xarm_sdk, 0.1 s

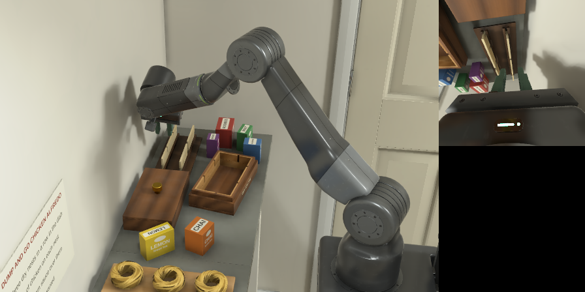R 638 -398 134, 8 -44 -89, 100 0 9, 25. Base. Camera 236 1139 1051, 13 -84 -52, -99 -16 0
arm.set_servo_cartesian([637.6, -397.9, 134.0, 174.5, 26.1, 87.7])
arm.set_gripper_position(194)
base.move(0.0, 0.0, 0.0)

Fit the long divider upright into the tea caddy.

arm.set_servo_cartesian([638.1, -421.5, 102.0, 175.4, 27.4, 88.6])
base.move(0.0, 0.1, 0.0)
